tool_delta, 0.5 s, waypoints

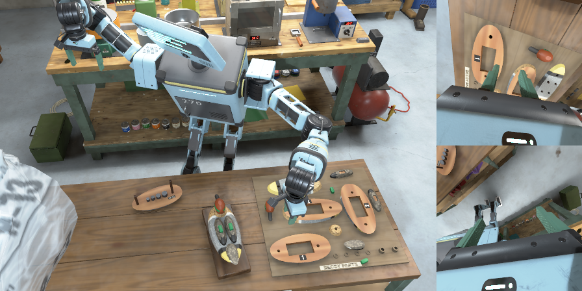R -518 777 1139, 0 100 0, -96 0 27, 110. L 234 1071 644, -1 100 1, -16 -1 99, 42. Base. Camera 1221, -1 74 67, 100 1 0

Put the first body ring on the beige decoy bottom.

R500500500500500500500 L472469588501500501500 B500500500
